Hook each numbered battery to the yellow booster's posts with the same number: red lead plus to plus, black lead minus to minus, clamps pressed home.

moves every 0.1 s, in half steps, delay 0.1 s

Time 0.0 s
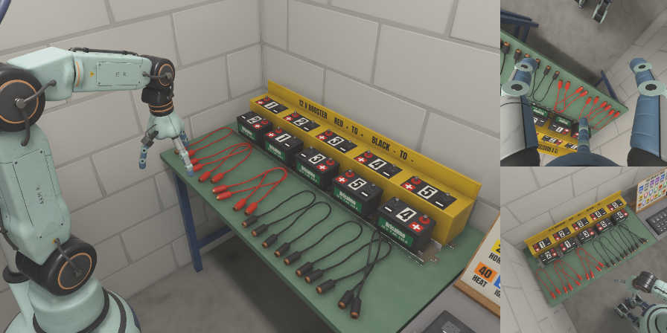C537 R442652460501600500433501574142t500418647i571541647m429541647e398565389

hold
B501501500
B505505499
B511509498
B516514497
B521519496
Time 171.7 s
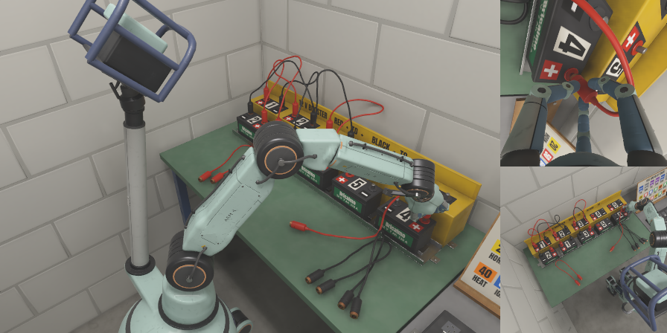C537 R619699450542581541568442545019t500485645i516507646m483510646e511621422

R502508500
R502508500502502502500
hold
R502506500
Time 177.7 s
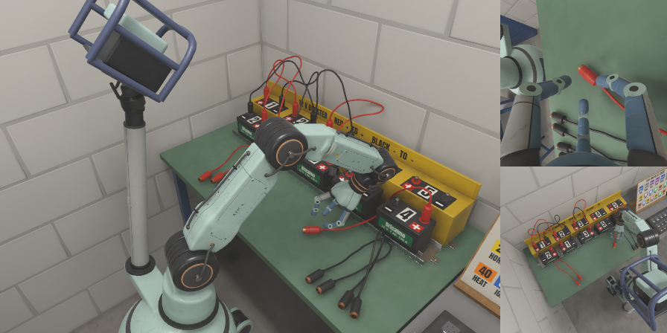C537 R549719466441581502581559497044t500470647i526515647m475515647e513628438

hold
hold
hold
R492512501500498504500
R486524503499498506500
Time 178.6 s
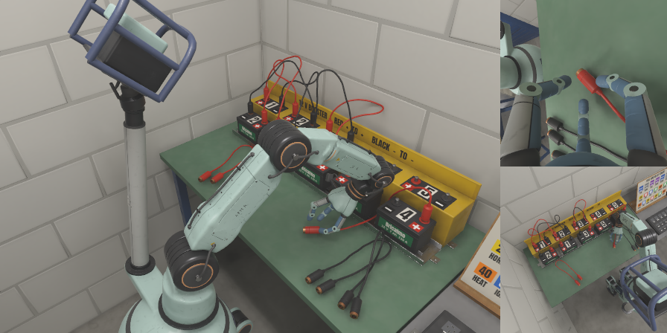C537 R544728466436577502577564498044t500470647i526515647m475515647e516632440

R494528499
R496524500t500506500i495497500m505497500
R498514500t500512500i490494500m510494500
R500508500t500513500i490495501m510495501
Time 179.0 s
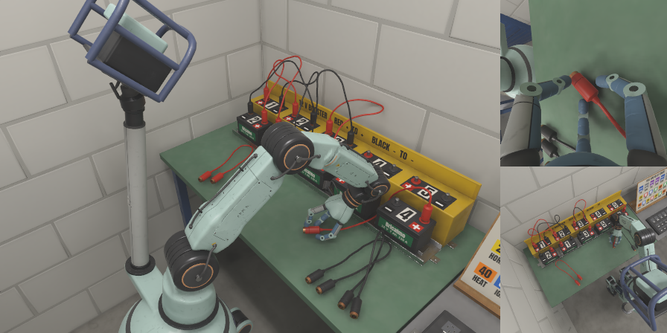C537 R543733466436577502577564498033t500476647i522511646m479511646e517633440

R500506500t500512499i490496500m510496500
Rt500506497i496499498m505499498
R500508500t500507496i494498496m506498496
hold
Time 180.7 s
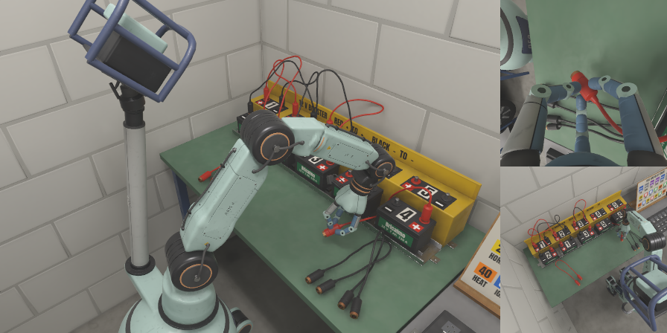C537 R559715448467594492591534524017t500488643i518507645m483505645e504619431

R553456433509456471500t500503498i486495493m514497493
R543448446513458471500t500504498i484495493m515496493
R534438457517460469500i483495492m516496492
R527428466519460468500t500505498i483495492m516495492
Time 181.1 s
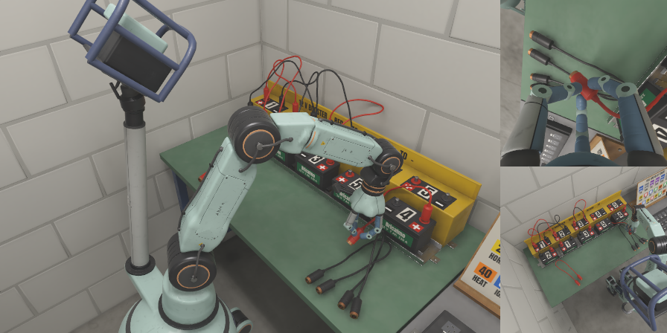C537 R570703435491599495583510555015t500489642i517506645m484505644e494612425

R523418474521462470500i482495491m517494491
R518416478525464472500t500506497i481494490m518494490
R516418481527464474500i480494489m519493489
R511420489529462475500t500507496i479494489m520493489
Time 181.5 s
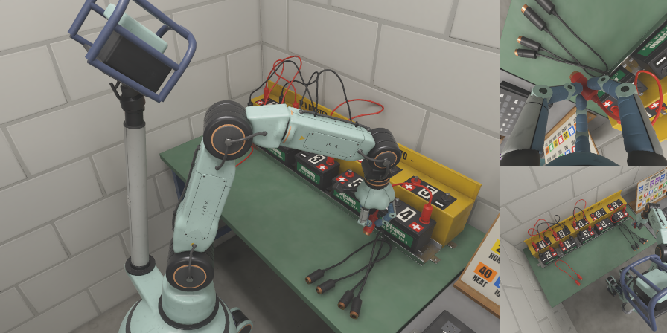C537 R575685430512598514564482575014t500490642i517505644m484505644e482606421

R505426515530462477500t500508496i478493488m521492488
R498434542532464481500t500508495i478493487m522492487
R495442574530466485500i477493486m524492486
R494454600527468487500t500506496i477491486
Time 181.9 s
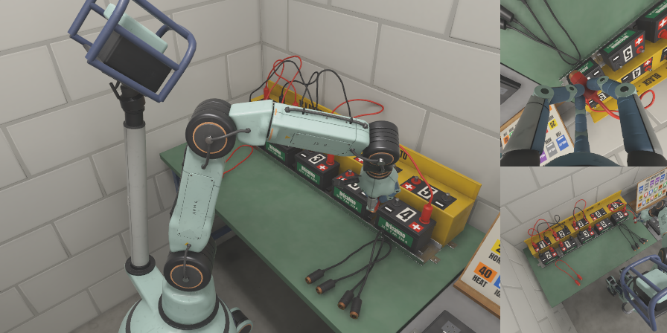C537 R575670440519590540537456582000t500496638i509503641m490500641e477604420

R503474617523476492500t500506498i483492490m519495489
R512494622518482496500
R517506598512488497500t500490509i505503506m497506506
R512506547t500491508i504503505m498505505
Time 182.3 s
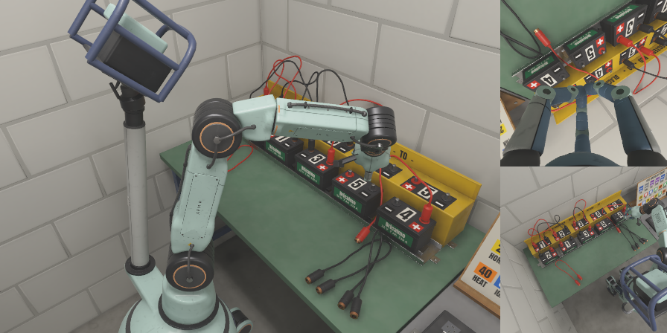C537 R577667464516583554522444580000t500496640i508504643m490502643e481606422

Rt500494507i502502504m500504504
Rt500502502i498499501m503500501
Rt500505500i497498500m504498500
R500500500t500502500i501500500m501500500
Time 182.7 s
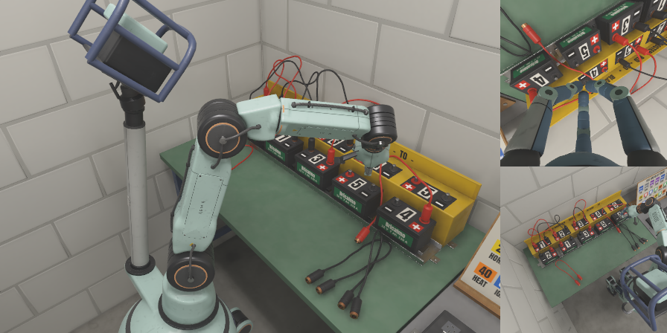C537 R577667466516582554522443579002t500492647i509505646m492505647e481606422

R493502493496502502500t500483500i513507500m487508500
R483506484490508503500t500478500i517510500m482510500
R470514473481514506500
R459524464473520511500
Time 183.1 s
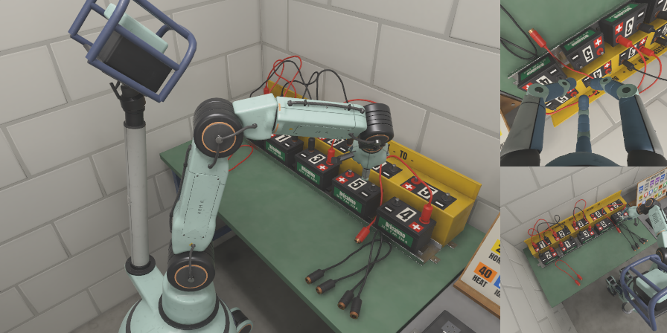C537 R574669462517587547528450582037t500473647i523513646m478513647e477605422

R463534466468528515500
R478544478468532515500
R495554489470532517500
R507564495474534518500
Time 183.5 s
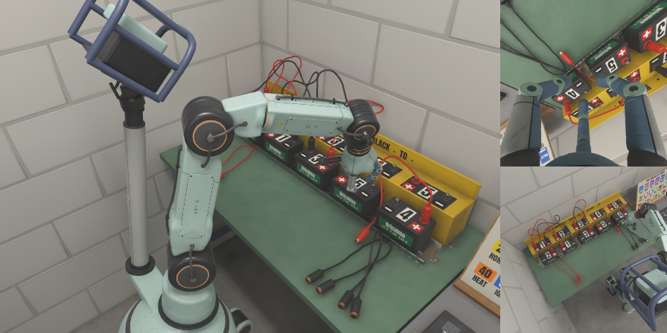C537 R569680456513597520554476580044t500470647i526515646m474515647e476605422

R514576497476536518500
R520584502478536516500
R528590505485536515500
R533592507489534515500
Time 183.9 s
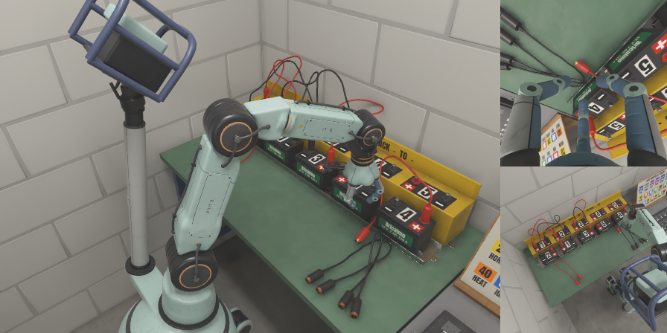C537 R573697456505600505574493567044t500470647i526515646m474515647e490610427

R531576509491528511500
R525558508493520505500
R514530503498510502500
R504510500
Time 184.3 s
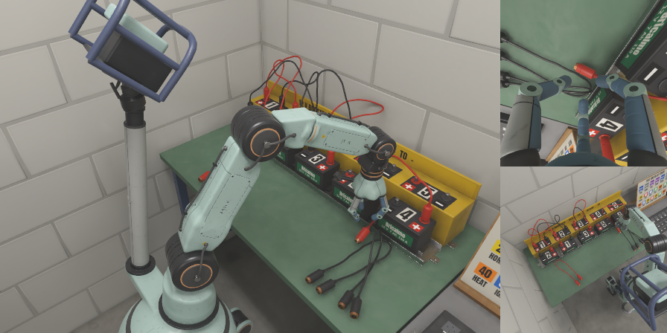C537 R578709457499600500584501554044t500470647i526515646m474515647e501617431

hold
hold
hold
R502508500498494502500t500497500i502501500m498502500
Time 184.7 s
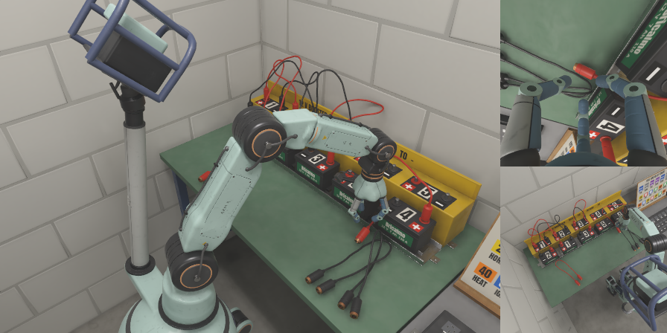C537 R578710457500600500584500554044t500470647i526515646m474515647e501617431

R502518500495488506500
R502536500493482511500i502501500m498501500
R500550498491478513500
R502560498491480509500
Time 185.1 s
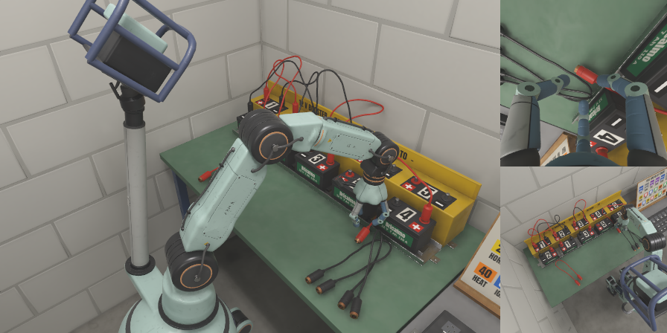C537 R578718456492599493575510566049t500467647i528516646m472516647e506621434

R498562498493486507500
R496552498496492504500
R498542496
R496536496
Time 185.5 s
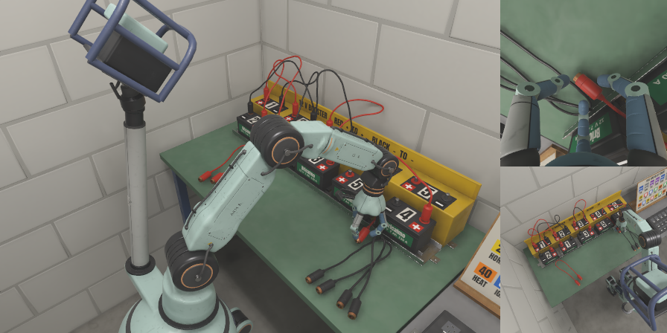C537 R578728456490599490571514569049t500467647i528516646m472516647e511626436

R496528498
R498516498
hold
hold
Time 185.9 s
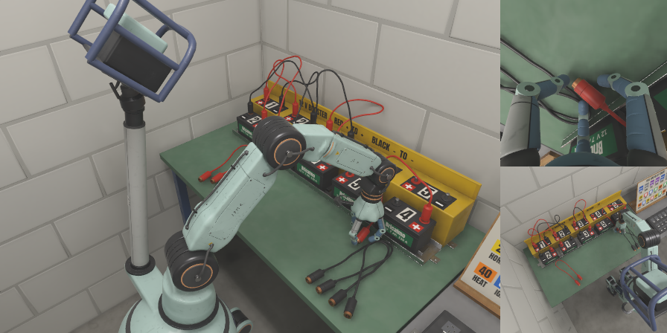C537 R578732456491599490571513569048t500467647i528516646m472516646e512627437

Rt500506500i496498500m503498501
R498504500
Rt500506499i496498500m504498500
Rt500506500i496498500m505498500
Rt500505500i496498500
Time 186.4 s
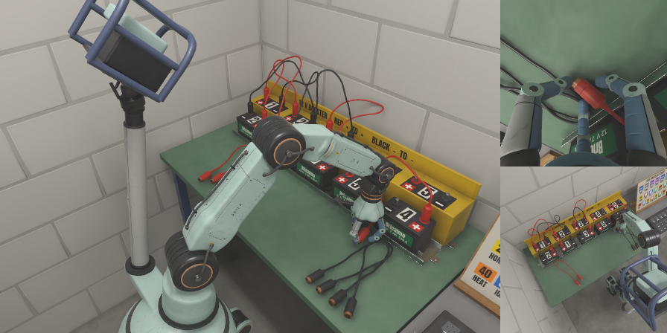C537 R578732456491599490571513569041t500474646i524514646m473515647e512626437

Rt500505500i496498500m501500500
Rt500499500i496498500
Ri496497500
Ri496497500
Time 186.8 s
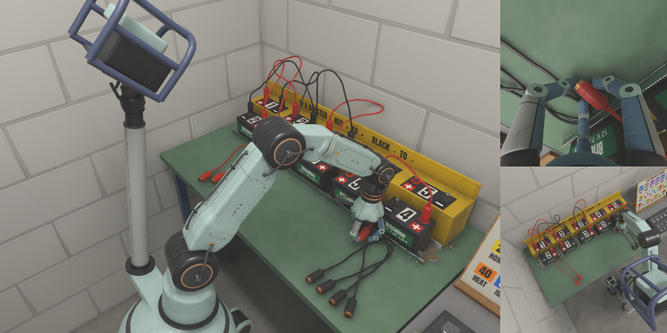C537 R577732455491599490571513569034t500477647i520512647m474515647e512627437

Ri496497500
Ri496498500
Ri495498500
Ri495498500
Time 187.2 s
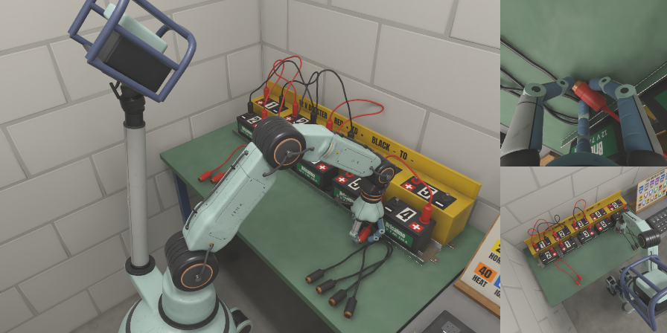C537 R577732456491599490571513569032t500475647i516509647m474515647e512627437

Ri495497500
Ri495497500
Rt500502500i498499499m501499500
Rt500507498i493496496m508496498
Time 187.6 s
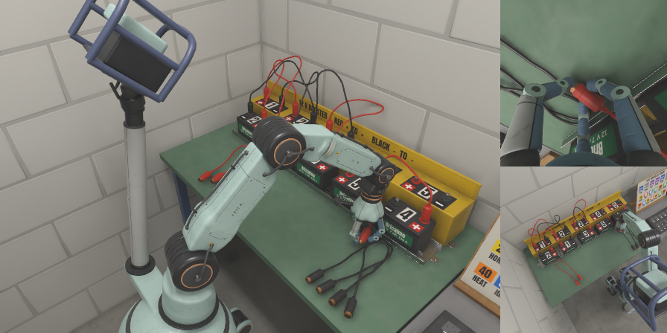C537 R577732456491599490571513569029t500475647i511506647m474515647e512627437

Rt500512495i487493491m515492494
Rt500513494i484491489m518490492
Ri485493491m518490493
hold
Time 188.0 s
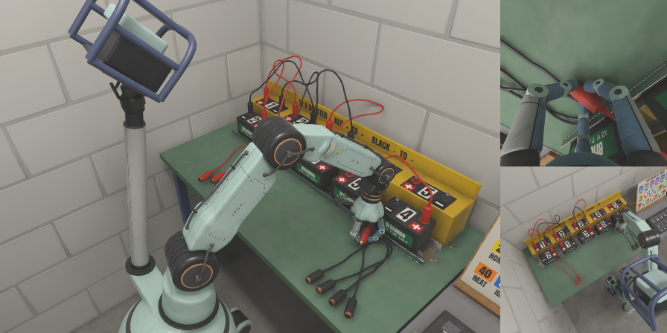C537 R578732455491599490571513569021t500482645i509503644m476514646e512627437

hold
hold
R496486500
R488470497
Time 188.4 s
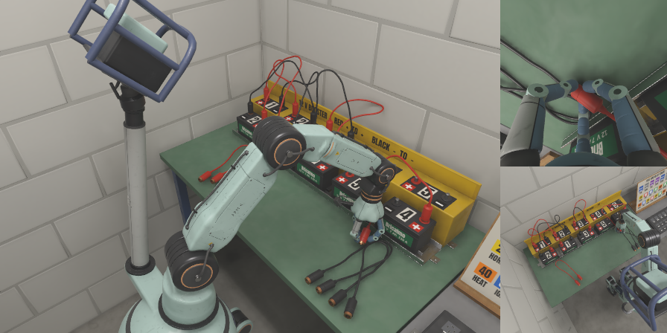C537 R577731455491599490571514569019t500484644i509500644m476513646e511626436

R473460489500504500500t500505498i488498494m514492494
R454460481500506500500t500503499i491499496m511494496
R432474473500506500500
R419492468500508500500
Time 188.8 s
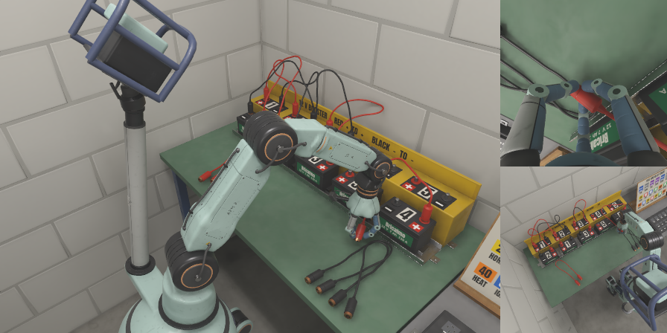C537 R569724453491599491573513567019t500483644i509500645m477514646e502618433

R424502471500508502500t500505498i489498494m512493495
R440510476500506502500i487498493m514492494
R463526484t500507497i486497492m515491493
R479538492
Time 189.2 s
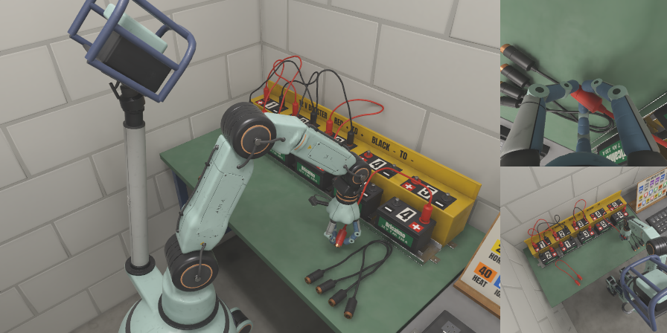C537 R555725447490599491576513563019t500483644i509500645m477514646e494613430

R488540495
R494534497500502500500t500505498i490498495m512493496
R496520498t500502500i496499499m504498499
Rt500498500i501500500m499501500
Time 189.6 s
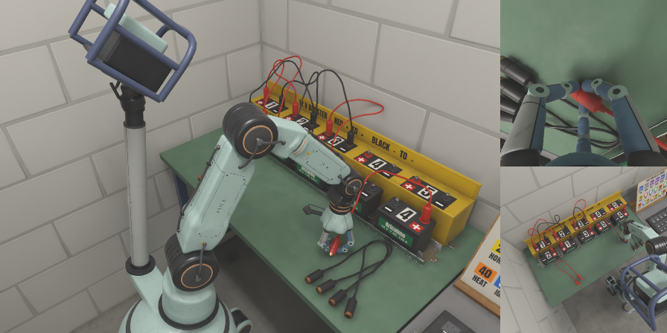C537 R552733446490599491577513563019t500485643i509501645m477514646e496614431

Rt500496501i503501500m497501500
Rt500493501i505502500m496501500
Rt500484503i518513501m490505500
Rt500485502m489505500
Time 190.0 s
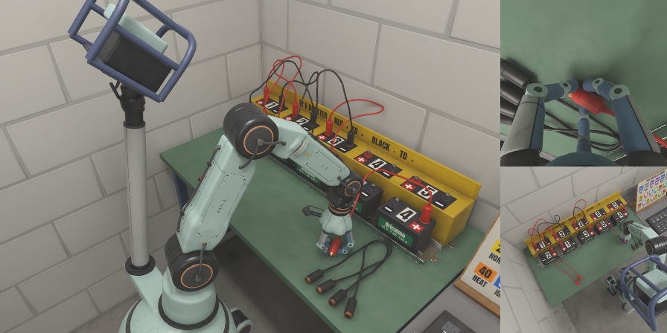C537 R552734446490599491577514563027t500479644i512503645m474515646e496614431

Rt500492501i512511501m489506500
Rt500498501m492505501
Ri502503501m494503501
hold
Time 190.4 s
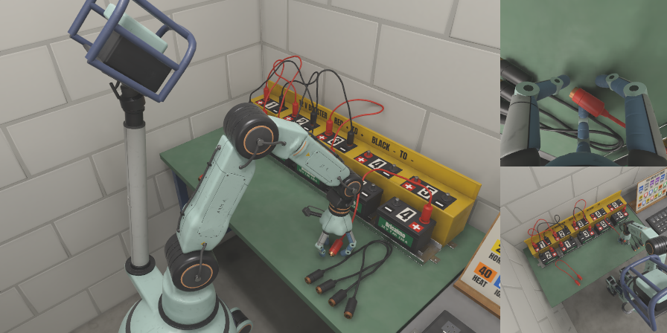C537 R552733446490599491577513563054t500468647i527515646m464520646e496614431

Rm497502501
hold
Rm498502501
Rm499502501
Rm499501501
R500500500
R500486500m500501501
R502468502500500502500
R506452505495500506500m504498500
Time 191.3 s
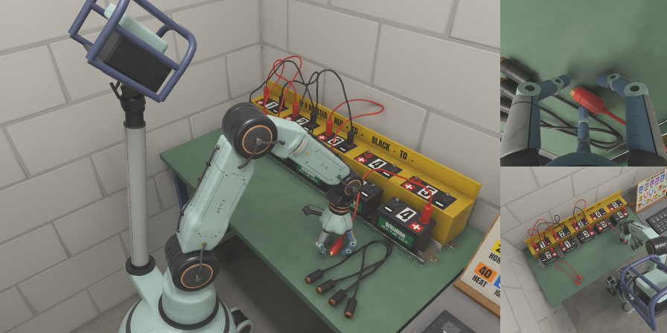C537 R552728446489599491577514563054t500468647i528516647m464521647e494613430

R509446507491500511500m507496500
R517458514486500517500m508495499
R520474518482500522500t500502500i498499500m505497499
R522486520479498526500m505497500
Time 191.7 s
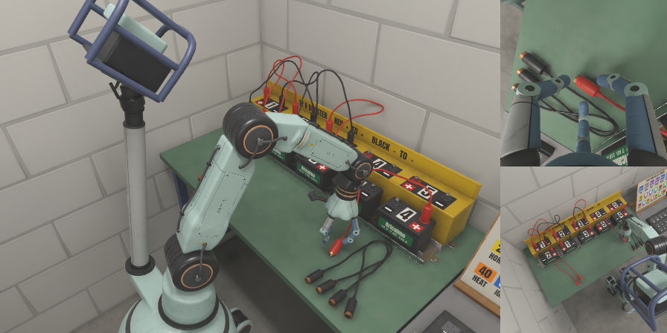C537 R555720448478596482574529560048t500469647i527516647m471517647e499616433

R522492518479500526500t500504499i495497499m504497499
R522496518480500524500t500501500i499500500m503498500
R520500518480500522500
R517502516484500521500
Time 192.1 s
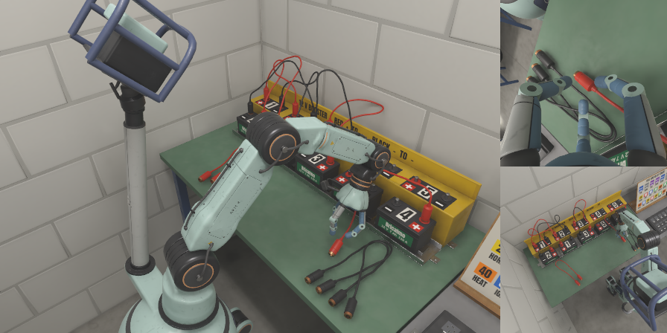C537 R559719452461586468567551554042t500471646i525514647m474515646e512628440

R511502511489500515500t500499500
R506500505493500507500
hold
hold
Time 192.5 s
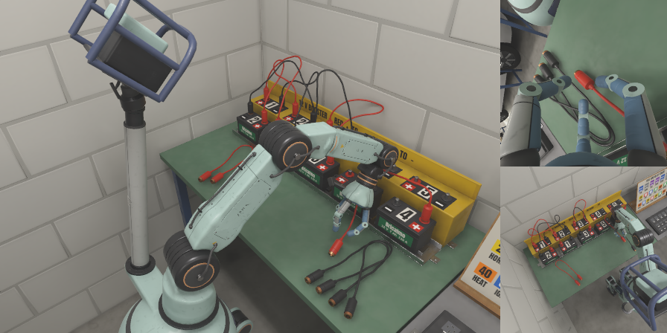C537 R561719453455581463563558551043t500470647i525515647m474515647e516633443

R500502500
hold
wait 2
R498504496502494500500
R497510492502486498500
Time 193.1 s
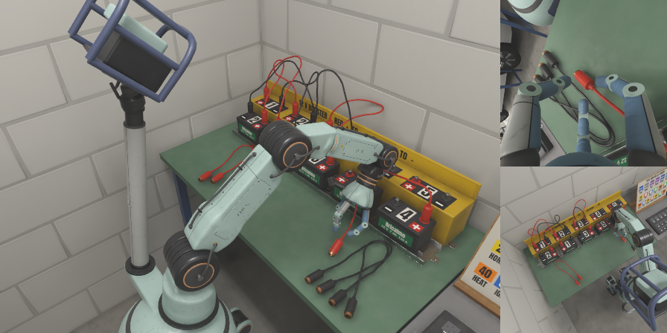C537 R560719453456581463562558553043t500470647i525515647m474515647e516633443

R491520485505480494500
R488530481507476495500
R490536483504484496500
R493538487502492498500
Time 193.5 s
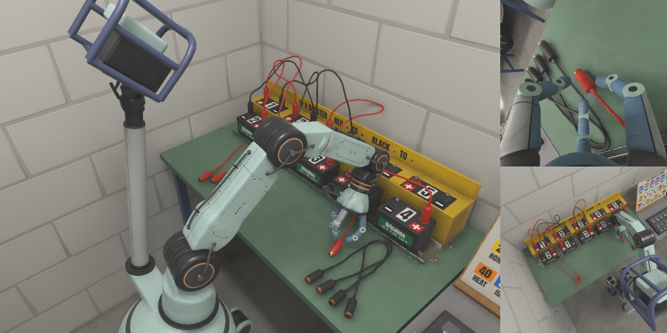C537 R559725449464584459555554563043t500470647i525515647m474515647e513630442

R495534491
R496528496t500506500i495497500m505497500
R498518498t500512500i489494500m510494500
Rt500512500i489494500m510494500
